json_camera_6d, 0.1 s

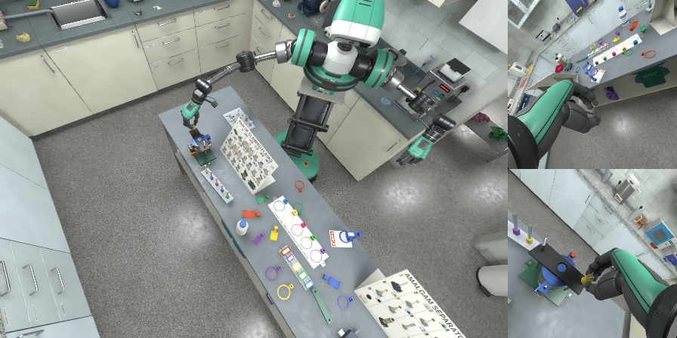R -326 -234 1241, -11 48 87, -71 58 -41, 8, tips 15 35 124, 24 61 125, 6 56 125, -10 43 56, -22 42 51. L 708 -49 1116, -10 46 88, 62 -67 41, 18, tips 15 -31 124, 23 -64 125, 6 -63 125, -10 -40 66, -22 -39 59. Base. Camera 1214, 10 -45 -88
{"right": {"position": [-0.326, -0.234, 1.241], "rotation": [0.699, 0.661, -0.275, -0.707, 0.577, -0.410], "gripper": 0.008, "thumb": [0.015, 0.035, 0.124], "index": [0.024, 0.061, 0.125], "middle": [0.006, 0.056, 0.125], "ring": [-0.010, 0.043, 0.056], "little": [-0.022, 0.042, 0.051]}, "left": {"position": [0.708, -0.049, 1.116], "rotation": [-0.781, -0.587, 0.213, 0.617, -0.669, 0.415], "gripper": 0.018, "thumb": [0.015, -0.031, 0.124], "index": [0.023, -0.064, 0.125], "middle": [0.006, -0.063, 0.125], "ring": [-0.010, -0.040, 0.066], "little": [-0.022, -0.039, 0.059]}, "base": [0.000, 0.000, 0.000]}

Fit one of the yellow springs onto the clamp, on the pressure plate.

{"right": {"position": [-0.324, -0.236, 1.242], "rotation": [0.699, 0.660, -0.276, -0.707, 0.577, -0.409], "gripper": 0.000, "thumb": [0.017, 0.046, 0.120], "index": [0.022, 0.051, 0.122], "middle": [0.006, 0.054, 0.124], "ring": [-0.011, 0.042, 0.056], "little": [-0.021, 0.042, 0.051]}, "left": {"position": [0.709, -0.049, 1.116], "rotation": [-0.781, -0.587, 0.213, 0.617, -0.669, 0.415], "gripper": 0.018, "thumb": [0.015, -0.030, 0.124], "index": [0.024, -0.064, 0.125], "middle": [0.006, -0.063, 0.125], "ring": [-0.010, -0.040, 0.066], "little": [-0.021, -0.039, 0.059]}, "base": [0.000, 0.000, 0.000]}
